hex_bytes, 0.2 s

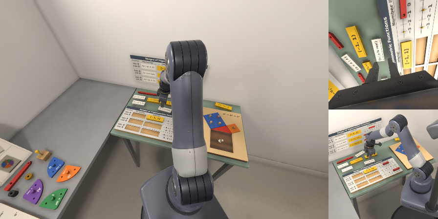R -8 625 584, -11 99 10, -20 7 -98, 29. Base. Camera 719, 0 76 65, 100 0 0

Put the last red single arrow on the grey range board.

8F95DF808879A31779BD2800800800
